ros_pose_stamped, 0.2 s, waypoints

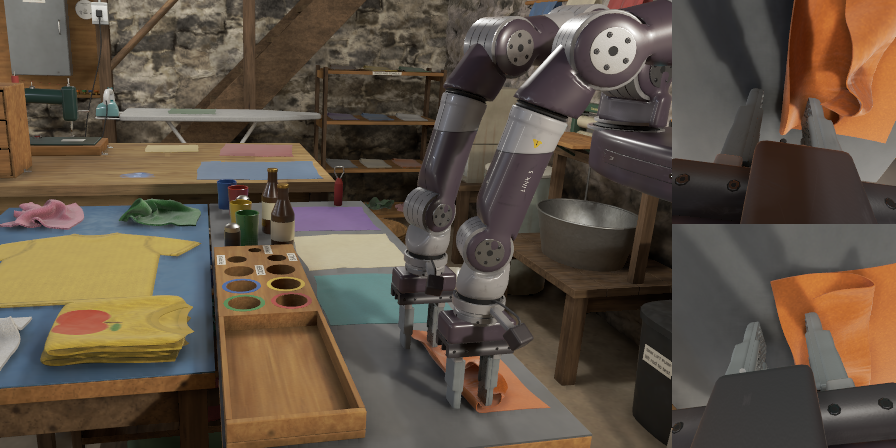R 470 -84 14, 0 -1 -100, -100 0 0, 37. L 459 95 15, -1 0 -100, -100 1 1, 37. Base. Camera 822 812 486, -21 -94 -28, -98 21 3
right_pose: {position: {x: 0.4703, y: -0.0844, z: 0.0141}, orientation: {x: 0.707, y: -0.707, z: 0.003, w: 0.002}}
right_gripper: {position: 0.0374}
left_pose: {position: {x: 0.4594, y: 0.0953, z: 0.0151}, orientation: {x: 0.703, y: -0.711, z: -0.002, w: 0.002}}
left_gripper: {position: 0.0366}
base: {forward: 0.0000, left: 0.0000, turn_left: 0.000}

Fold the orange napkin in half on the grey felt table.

right_pose: {position: {x: 0.4668, y: -0.0846, z: 0.0137}, orientation: {x: 0.707, y: -0.707, z: 0.003, w: 0.002}}
right_gripper: {position: 0.0304}
left_pose: {position: {x: 0.4561, y: 0.0955, z: 0.0145}, orientation: {x: 0.703, y: -0.711, z: -0.002, w: 0.002}}
left_gripper: {position: 0.0296}
base: {forward: 0.0001, left: 0.0000, turn_left: 0.000}
